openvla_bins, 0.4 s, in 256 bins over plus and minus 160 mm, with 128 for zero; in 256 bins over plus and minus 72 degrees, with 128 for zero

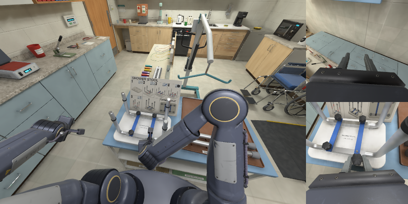R -20 230 633, -2 6 100, 100 -3 3, 31. L -457 139 575, -37 17 91, -23 94 -27, 45. Base. Camera 727, 0 -70 -71

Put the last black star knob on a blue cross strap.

128 125 132 128 128 128 0 128 128 128 128 128 128 105 128 128 128
